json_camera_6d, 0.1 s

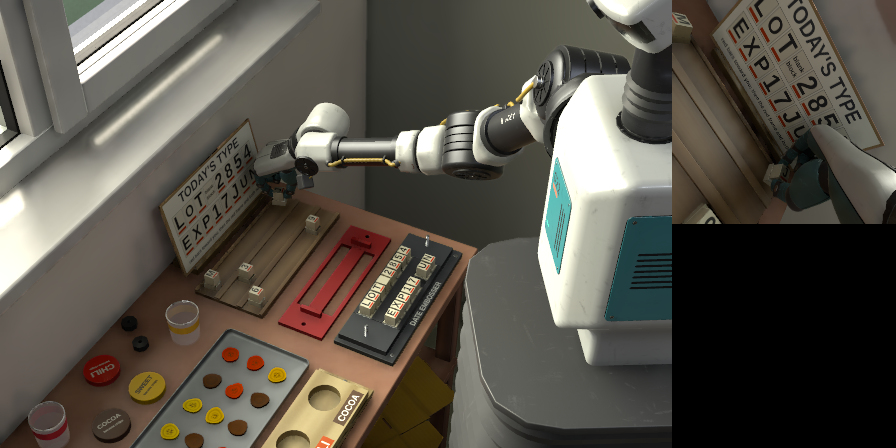R -111 -61 1908, 6 55 83, -98 -12 15, 6, tips 15 31 124, 16 61 125, 6 44 71, -10 40 63, -21 39 57. Base. Camera 1275, -1 -74 -67
{"arm": {"position": [-0.111, -0.061, 1.908], "rotation": [-0.187, 0.825, -0.533, -0.980, -0.123, 0.153], "gripper": 0.006, "thumb": [0.015, 0.031, 0.124], "index": [0.016, 0.061, 0.125], "middle": [0.006, 0.044, 0.071], "ring": [-0.010, 0.040, 0.063], "little": [-0.021, 0.039, 0.057]}, "base": [0.000, 0.000, 0.000]}

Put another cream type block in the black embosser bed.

{"arm": {"position": [-0.106, -0.080, 1.886], "rotation": [-0.192, 0.825, -0.532, -0.980, -0.126, 0.157], "gripper": 0.000, "thumb": [0.016, 0.046, 0.119], "index": [0.018, 0.048, 0.121], "middle": [0.006, 0.044, 0.068], "ring": [-0.010, 0.040, 0.061], "little": [-0.020, 0.039, 0.055]}, "base": [0.000, 0.000, 0.000]}
